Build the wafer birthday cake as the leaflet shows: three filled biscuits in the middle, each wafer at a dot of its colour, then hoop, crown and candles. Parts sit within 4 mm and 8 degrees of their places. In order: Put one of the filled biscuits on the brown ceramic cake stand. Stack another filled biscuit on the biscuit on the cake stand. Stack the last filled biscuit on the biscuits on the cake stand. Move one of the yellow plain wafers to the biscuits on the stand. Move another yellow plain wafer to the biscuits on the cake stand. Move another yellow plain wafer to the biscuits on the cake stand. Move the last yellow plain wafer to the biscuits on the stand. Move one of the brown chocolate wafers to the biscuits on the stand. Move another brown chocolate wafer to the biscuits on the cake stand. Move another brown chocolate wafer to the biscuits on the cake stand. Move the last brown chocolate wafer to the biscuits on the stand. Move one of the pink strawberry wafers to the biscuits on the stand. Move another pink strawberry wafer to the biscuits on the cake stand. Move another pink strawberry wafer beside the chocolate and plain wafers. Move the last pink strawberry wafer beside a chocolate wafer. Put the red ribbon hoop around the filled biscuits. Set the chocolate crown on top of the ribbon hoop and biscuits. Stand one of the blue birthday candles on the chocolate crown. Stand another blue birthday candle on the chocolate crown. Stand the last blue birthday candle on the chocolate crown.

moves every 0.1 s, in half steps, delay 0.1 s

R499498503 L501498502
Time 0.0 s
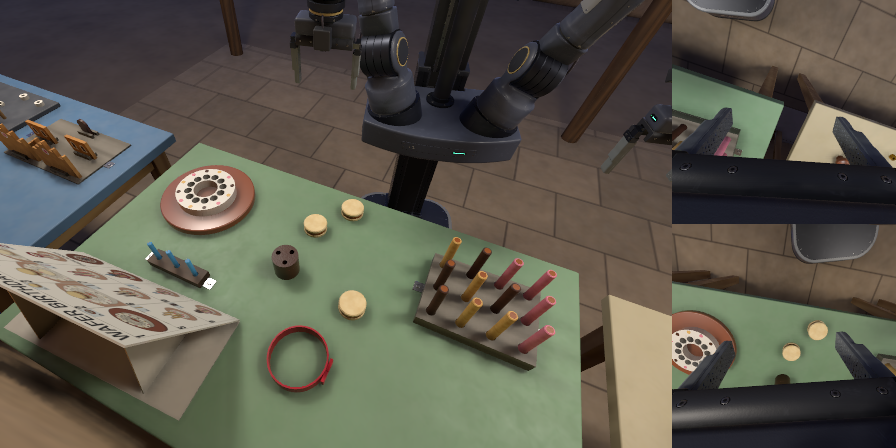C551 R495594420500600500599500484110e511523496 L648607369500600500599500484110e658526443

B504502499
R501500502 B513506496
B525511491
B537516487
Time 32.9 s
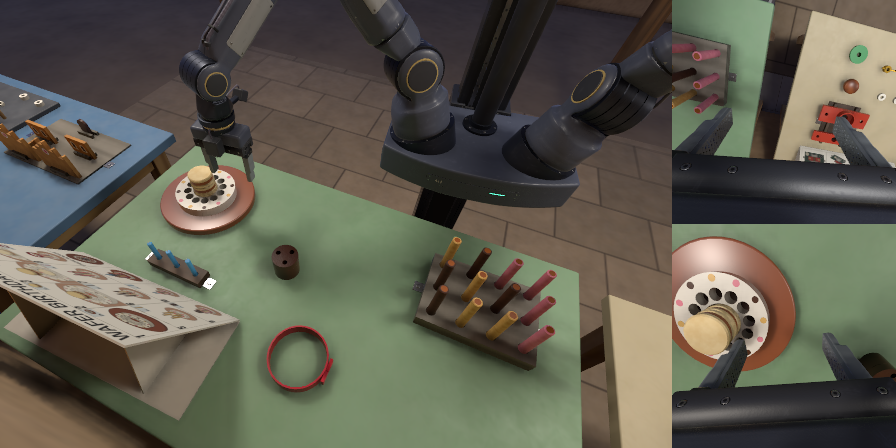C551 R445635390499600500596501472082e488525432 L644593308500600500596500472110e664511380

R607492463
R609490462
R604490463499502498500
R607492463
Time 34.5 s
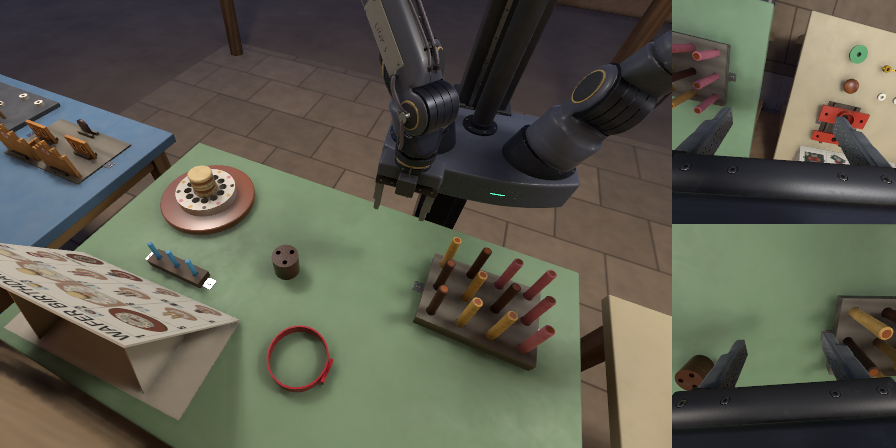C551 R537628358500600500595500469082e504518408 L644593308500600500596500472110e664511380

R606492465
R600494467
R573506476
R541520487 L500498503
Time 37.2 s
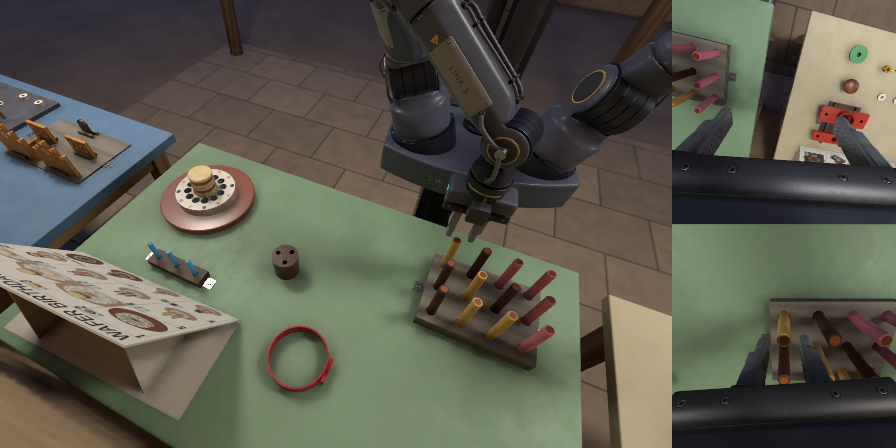C551 R564633347500600500595500468032e515525384 L645593308500600500596500472110e664511380

R500542503
R500532503
R500516503
hold
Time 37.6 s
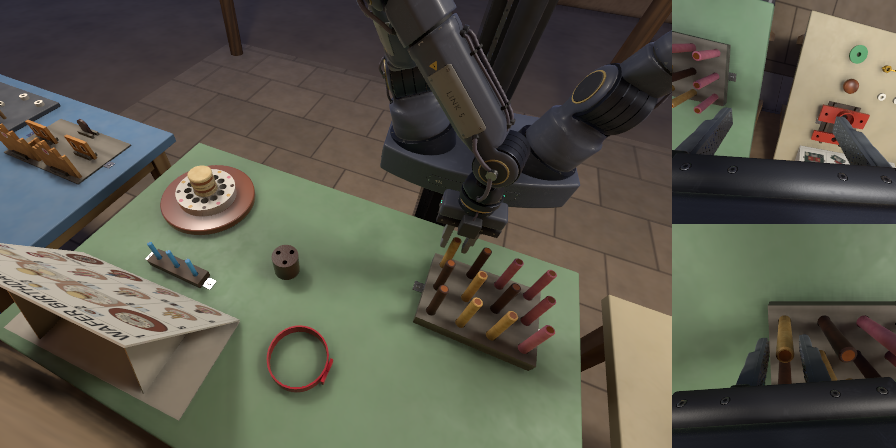C551 R563642347500600500595500468032e516529379 L645593308500600500596500472110e664511380

R500498503
hold
R500498503500500500483
hold
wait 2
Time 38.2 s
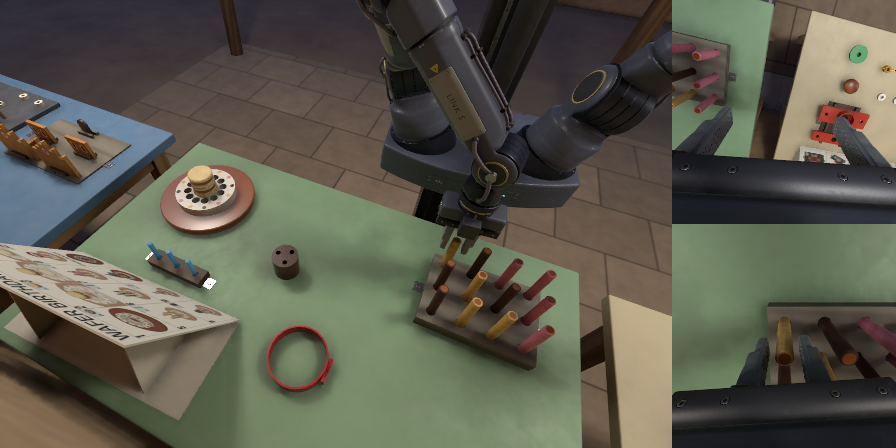C551 R564642347500600500595500468032e516529379 L645593308500600500596500472110e664511380

hold
hold
R498490501
R498472501
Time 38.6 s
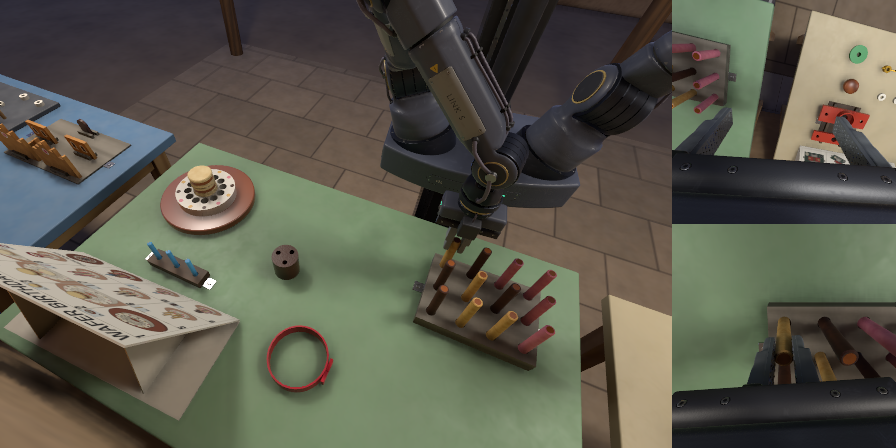C551 R564642347500600500595500468017e516529379 L645593308500600500596500472110e664511380

R497450503
R494434505
R473438512
R444460523
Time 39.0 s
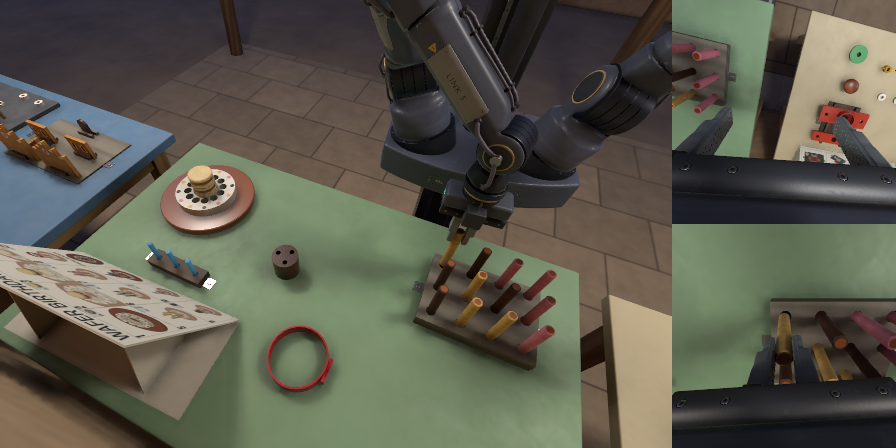C551 R563633347500600500595500468017e514525385 L645593308500600500596500472110e664511380

R419480533
R404488538e457484577
R398488540e461484581
R397488541
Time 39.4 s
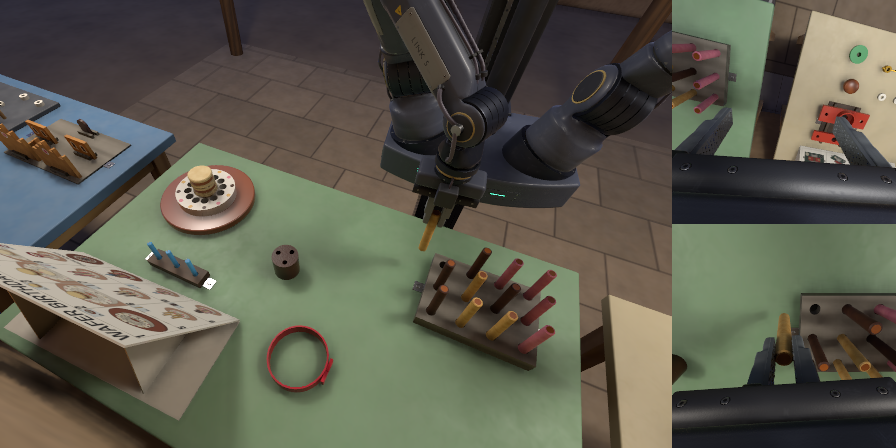C551 R547627353500600500595500468017e506520400 L645593308500600500596500472110e664511380

R397488541
R394490541
R395490540
R397490541
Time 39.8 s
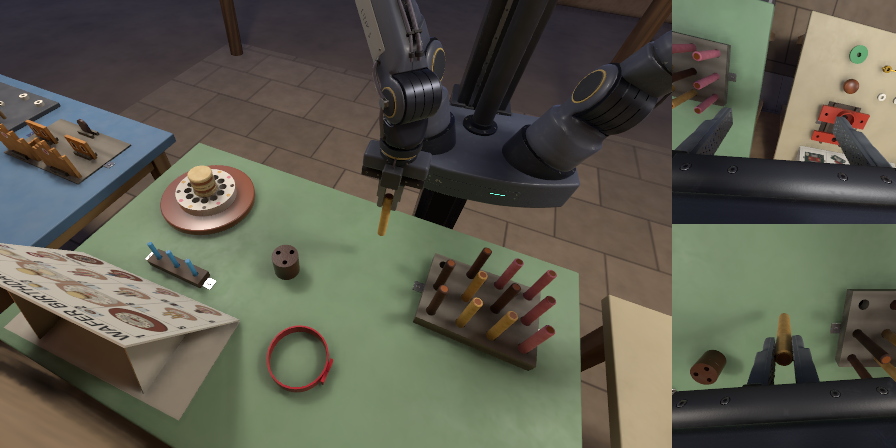C551 R525624361500600500595499468017e503516418 L645593308500600500596500472110e664511380

R398488540
R395488540
R394488541
R397488541
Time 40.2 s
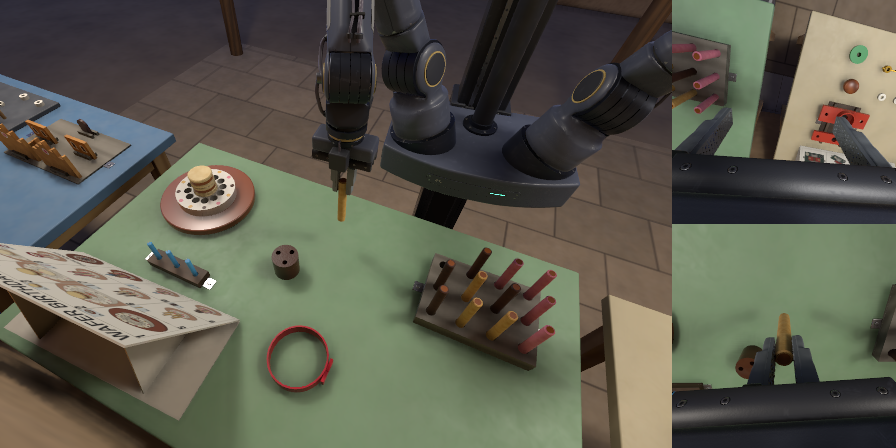C551 R502622369501600500595499468017e505514430 L645593308500600500596500472110e664511380

R399488541
R398488540
R397488541
R398490540
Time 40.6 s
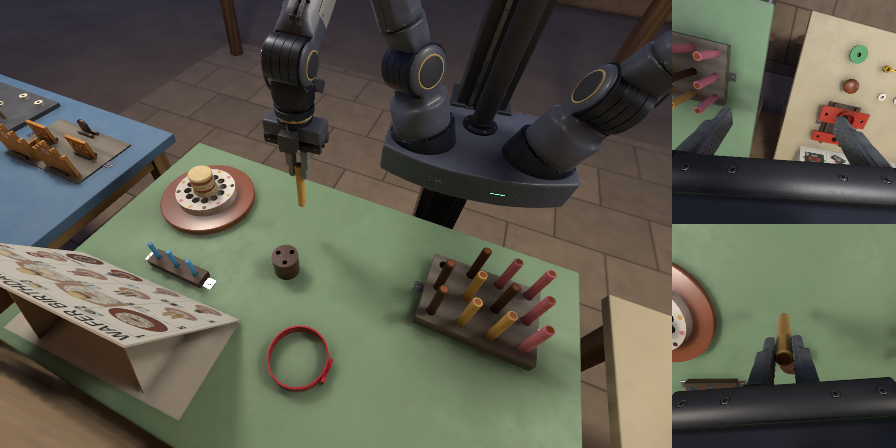C551 R480620377500600500595499468017e506513434 L644593308500600500596500472110e664511380

R398490540
R397488541
R398488540e466520502
R400488539
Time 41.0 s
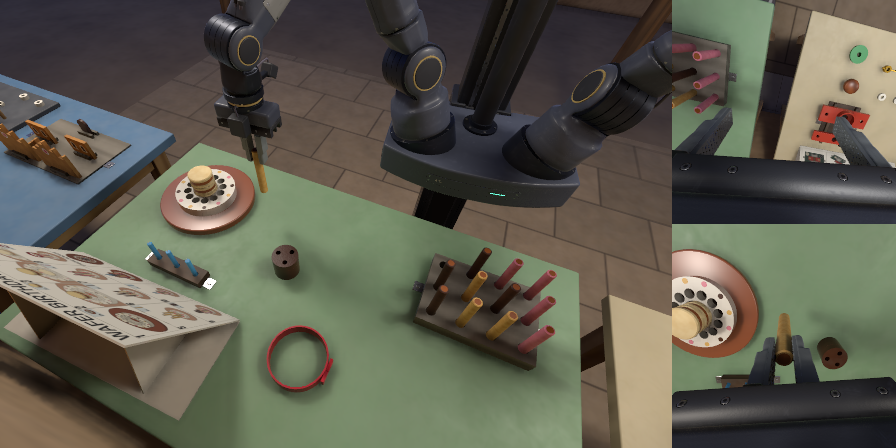C551 R458618385501600500595499468017e502515433 L644593308500600500596500472110e664511380

R401492540
R408500537
R426522530
R451552519
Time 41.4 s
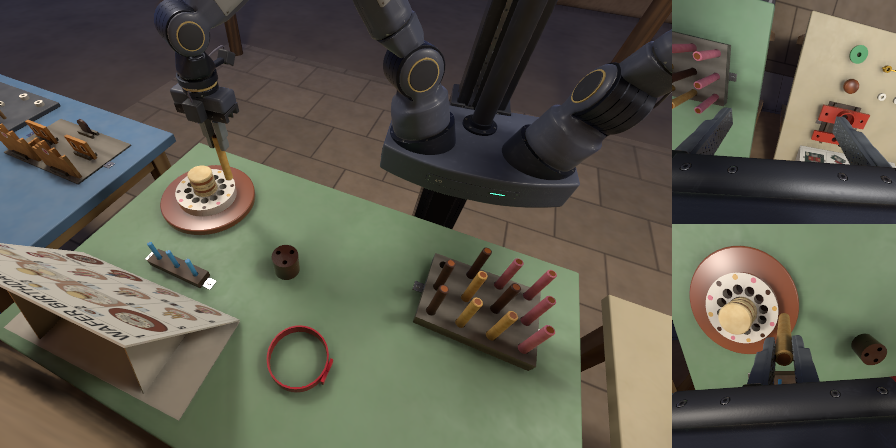C551 R436616393501600500595499468017e493521433 L644593308500600500596500472110e664511380

R475566510
R491560505
R500540503
hold
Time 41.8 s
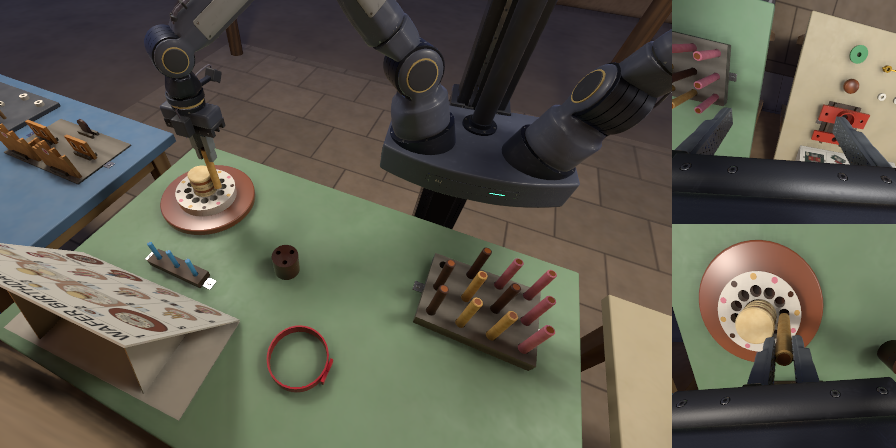C551 R429629395501600500595499468017e485528431 L644593308500600500596500472110e664511380

hold
R501498502
hold
R501500502
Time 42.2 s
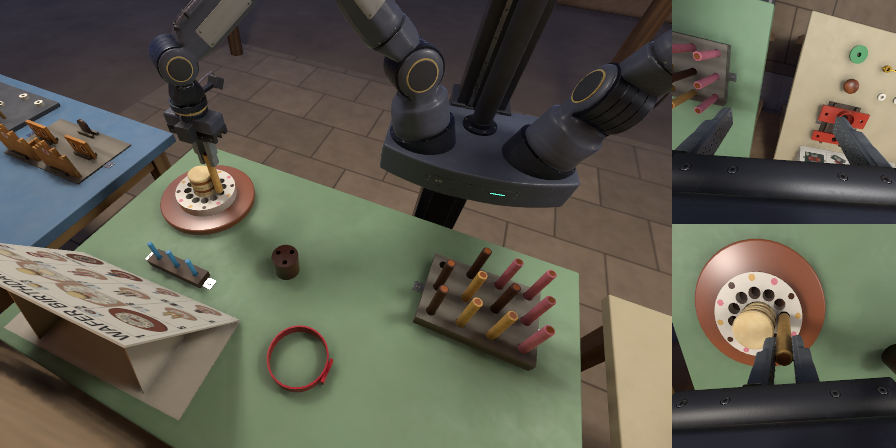C551 R429631396500600500595500468017e484529431 L644593308500600500596500472110e664511380

R500504500
R502508499
R501510502
R501512502
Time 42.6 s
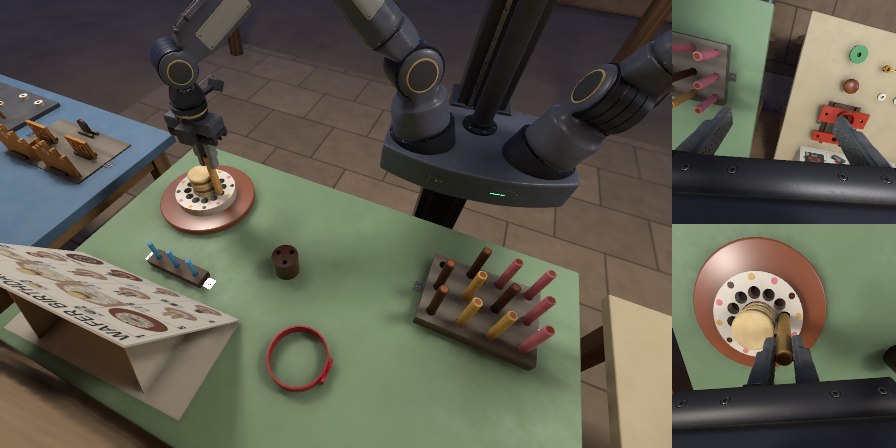C551 R429633395500600500595500468017e483530431 L644593308500600500596500472110e664511380

R501520502
R501524502
R503522503
R503514503
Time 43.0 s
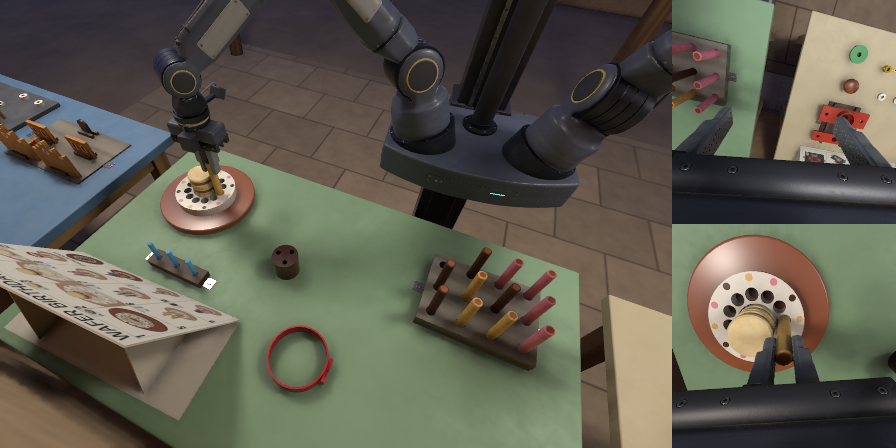C551 R429637395500600500595500468017e482531430 L644593308500600500596500472110e664511380

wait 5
R503498500
hold
R503498500
hold
hold
R501498502500500500515
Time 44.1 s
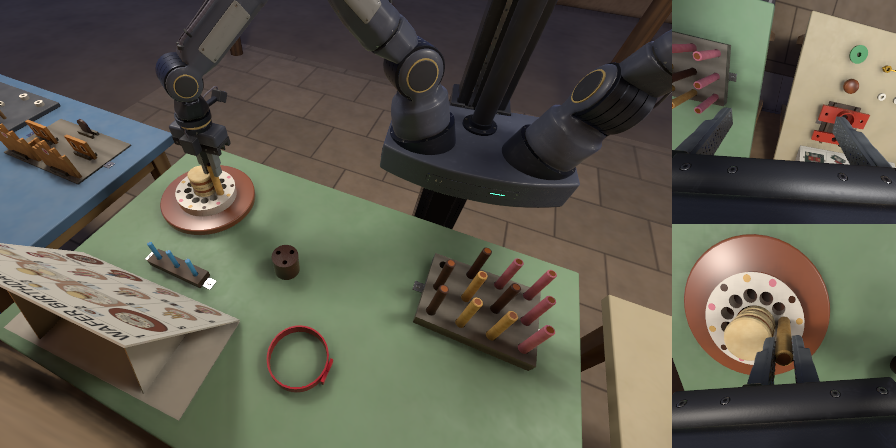C551 R429639395500600500595500468017e481532430 L644593308500600500596500472110e664511380

hold
hold
hold
hold
hold
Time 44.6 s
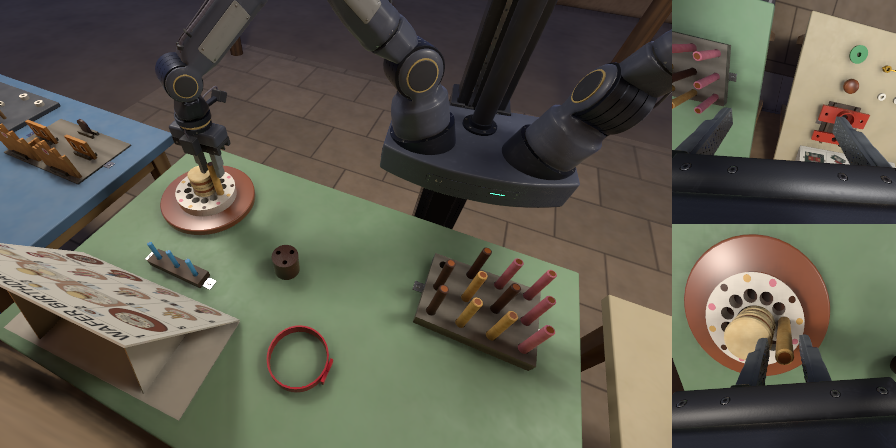C551 R429639395500600500595500468032e481532430 L644593308500600500596500472110e664511380

R503488500
R503470500
R506444501
R507418499
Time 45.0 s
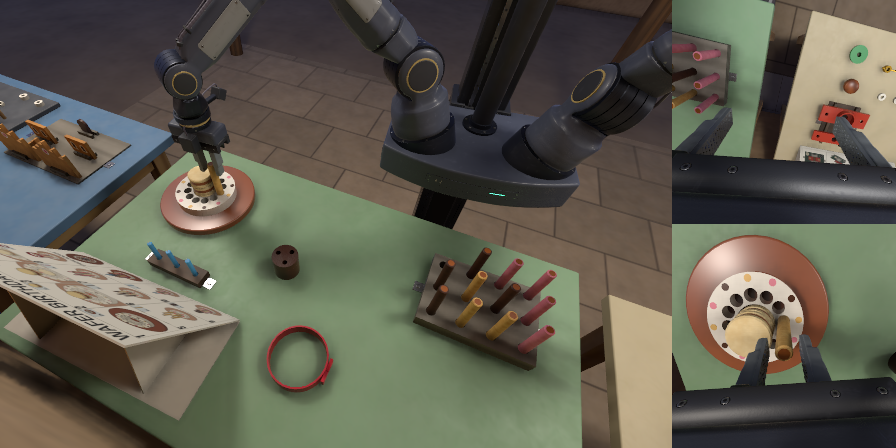C551 R429636395500600500595500468032e482531430 L644593308500600500596500472110e664511380

R522418492
R546438480
R570464468
R588484459
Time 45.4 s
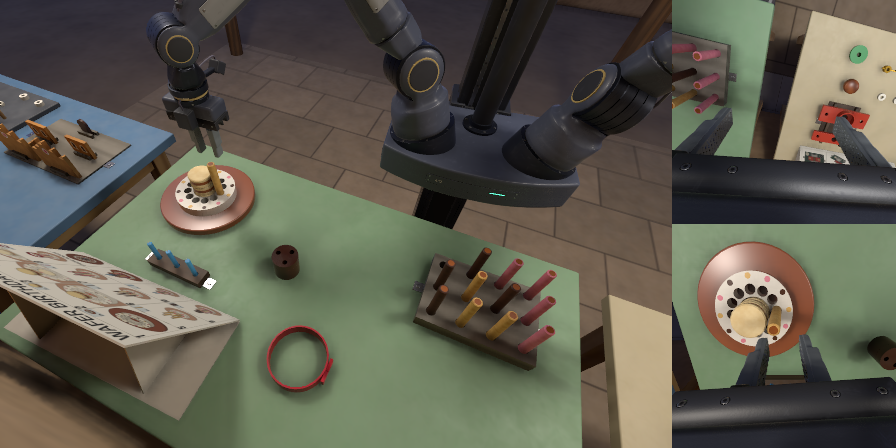C551 R434621393500600500595500468032e490523432 L644593308500600500596500472110e664511380

R595498455e532478505
R598502453
R600502454
R598500455
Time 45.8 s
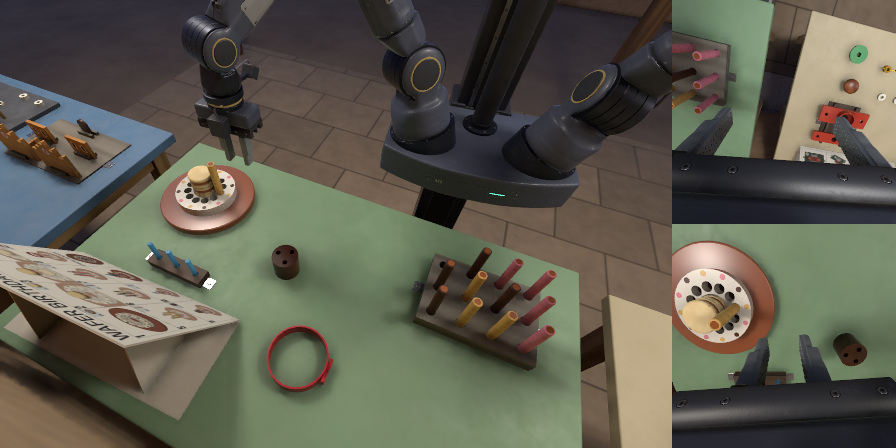C551 R453619384500600500595500468032e498518432 L644593308500600500596500472110e664511380

R597502454
R598502453
R600502451
R598502455
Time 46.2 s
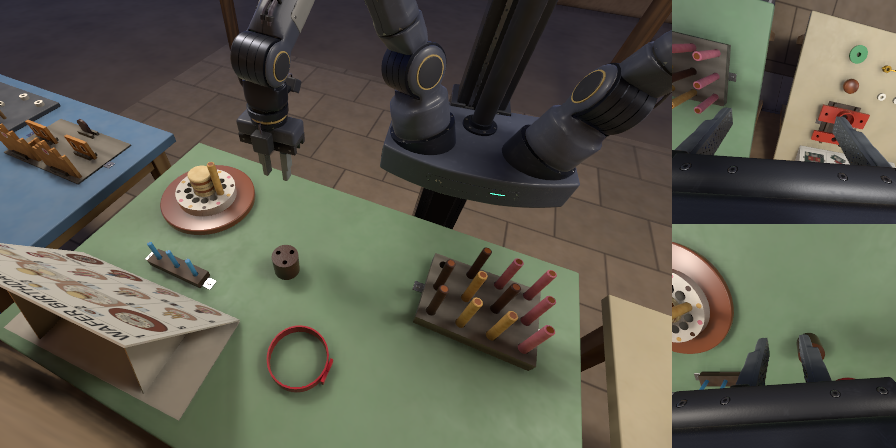C551 R474620374500600500595500468032e502515431 L644593308500600500596500472110e664511380

R600502454
R597502454
R597502454
R598500455
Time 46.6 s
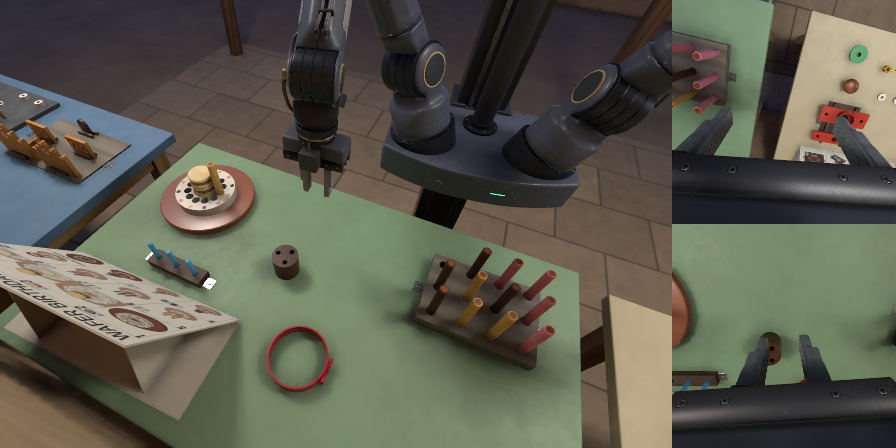C551 R495621364500600500595500468032e503515426 L644593308500600500596500472110e664511380

R598500455e490512454
R600502454e490516444
R598502453
R598502453
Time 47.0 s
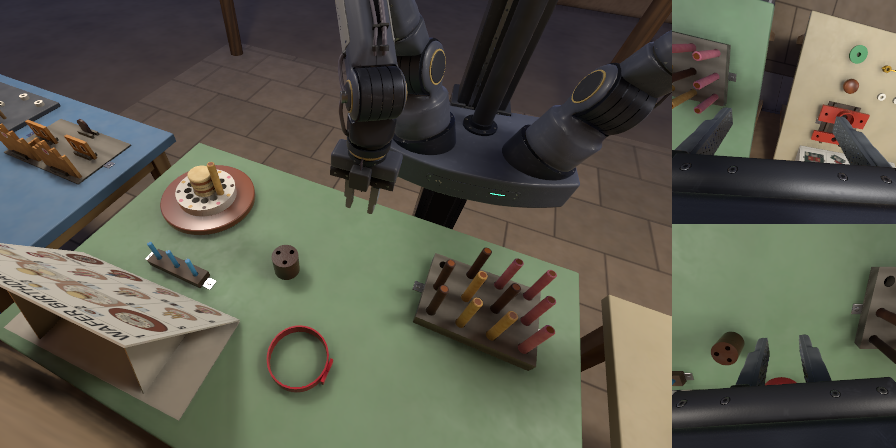C551 R516621354500600500595500468032e501517416 L644593308500600500596500472110e664511380

R597502454
R598502453
R597502454
R595502455
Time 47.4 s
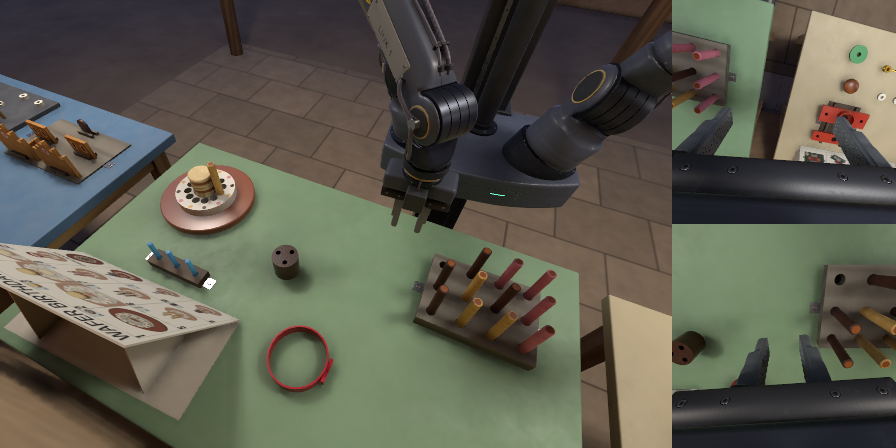C551 R537622344500600500595500468032e504521401 L645593308500600500596500472110e664511380

R595500455e537524428
R598500455e542528429
R591510459e545528432
R582524461
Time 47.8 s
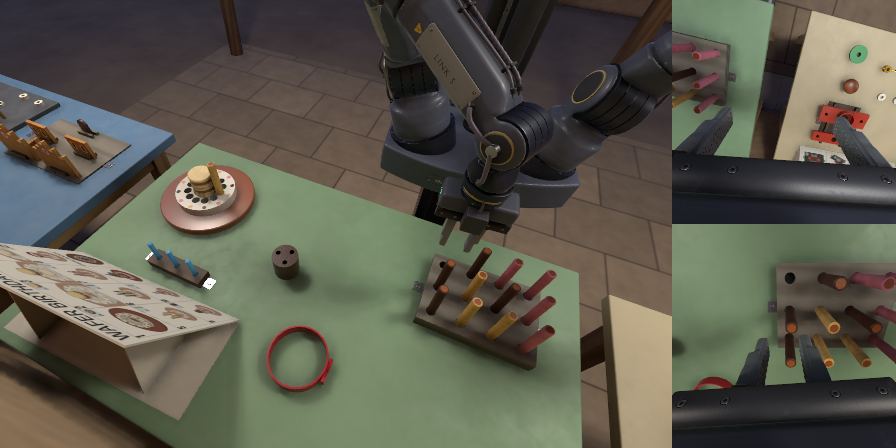C551 R558622334500600500595500468032e513526385 L645593308500600500596500472110e664511380

R558548473
R534574485
R512578495
R501564502
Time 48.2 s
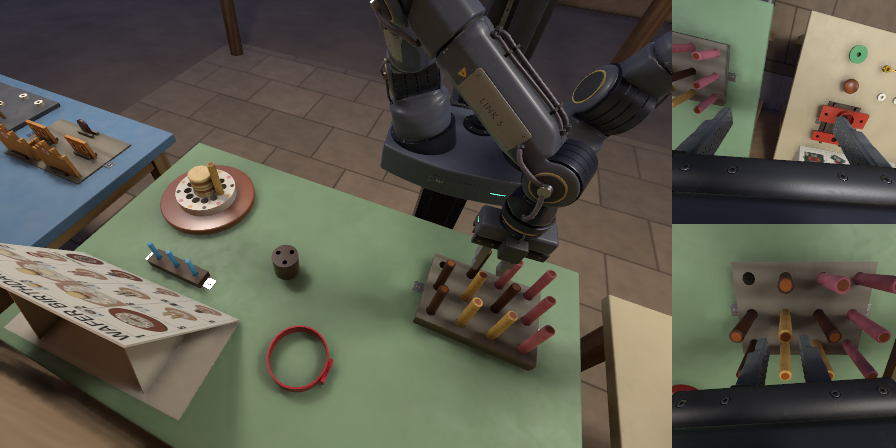C551 R572632327500600501595501468032e522533372 L645593308500600500596500472110e664511380

R498538504
hold
R498500501
hold
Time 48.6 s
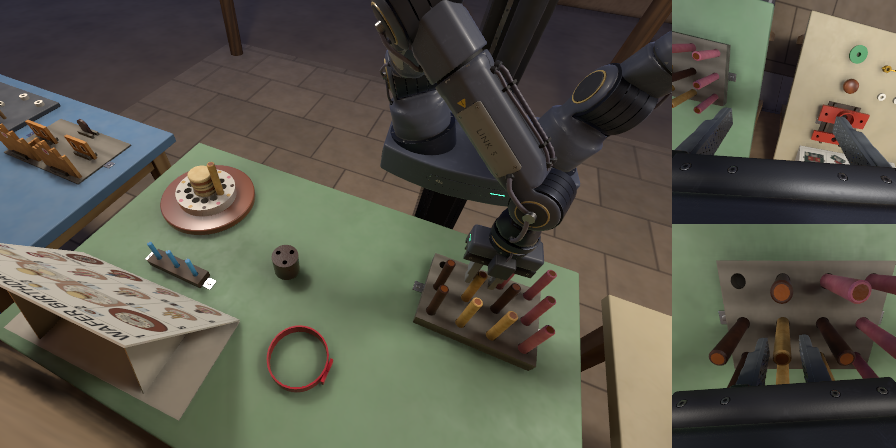C551 R572642327500600500595500468032e524537368 L645593308500600500596500472110e664511380

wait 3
R497500503
hold
R497498503
hold
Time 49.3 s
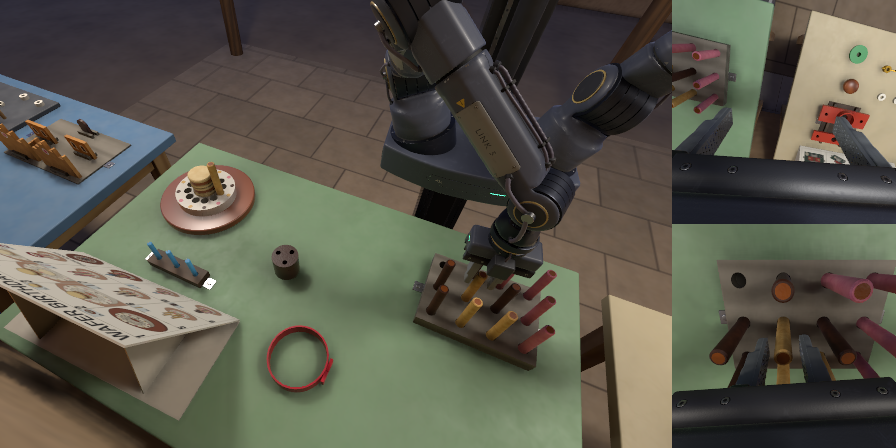C551 R572642327500600500595500468032e524537369 L645593308500600500596500472110e664511380

hold
R500500503500500500483
hold
hold
hold
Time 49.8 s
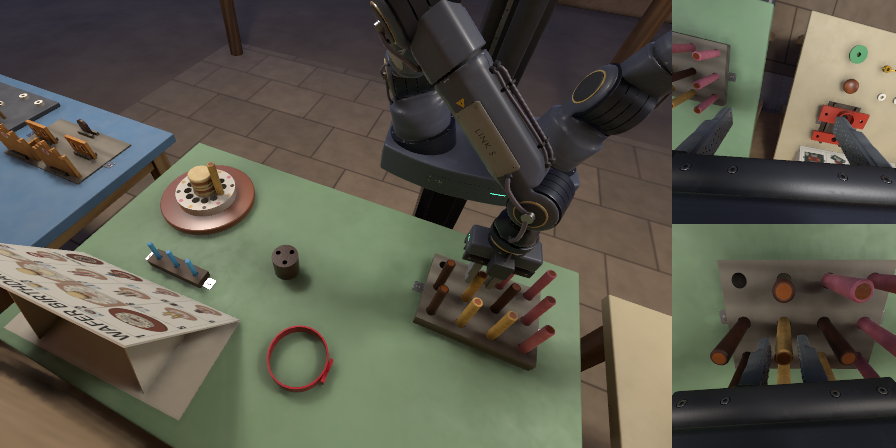C551 R571642327500600500595500468021e524537369 L645593308500600500596500472110e664511380

hold
hold
R498494501
R500480503
R500458503
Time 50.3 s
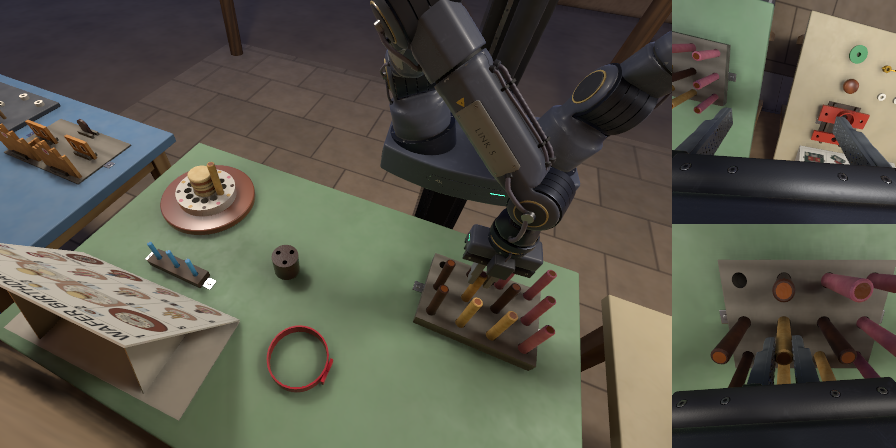C551 R571641327500600500595500468017e524536369 L645593308500600500596500472110e664511380

R500430503e486476527
R498404501
R497392503
R492394506
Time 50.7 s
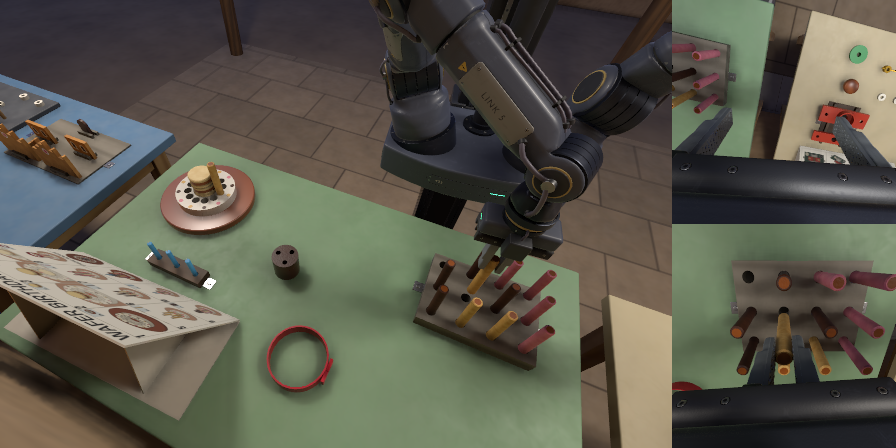C551 R571625327500600500595500468017e521531375 L645593308500600500596500472110e664511380

R471412516
R448436528
R421464539
R404484548e448480572
